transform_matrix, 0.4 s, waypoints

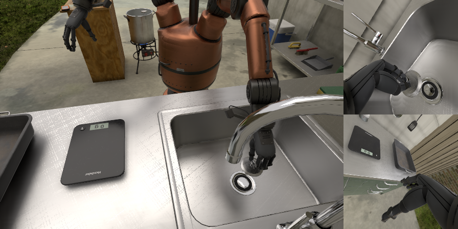R 600 -112 1102, 0 0 -100, 100 0 0, 81, tips 13 -10 103, 18 89 104, 3 90 105, -11 90 102. L 583 576 888, 1 1 -100, -77 -64 -1, 12, tips 15 -25 104, 16 -52 106, 3 -48 105, -10 -43 102. Camera 975 561 1399, -58 -43 -70, -57 82 -2
right matrix: 0.000 1.000 0.000 0.600 1.000 0.000 0.000 -0.112 0.000 0.000 -1.000 1.102; gripper: 0.081; thumb: 0.013 -0.010 0.103; index: 0.018 0.089 0.104; middle: 0.003 0.090 0.105; ring: -0.011 0.090 0.102
left matrix: 0.636 -0.771 0.006 0.583 -0.771 -0.636 0.010 0.576 -0.004 -0.011 -1.000 0.888; gripper: 0.012; thumb: 0.015 -0.025 0.104; index: 0.016 -0.052 0.106; middle: 0.003 -0.048 0.105; ring: -0.010 -0.043 0.102

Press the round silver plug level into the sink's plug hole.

right matrix: 0.000 1.000 0.000 0.600 1.000 0.000 0.000 -0.113 0.000 0.000 -1.000 1.102
left matrix: 0.637 -0.771 0.006 0.583 -0.771 -0.636 0.010 0.576 -0.004 -0.011 -1.000 0.889; gripper: 0.001; thumb: 0.014 -0.046 0.096; index: 0.017 -0.035 0.099; middle: 0.003 -0.042 0.102; ring: -0.010 -0.044 0.102
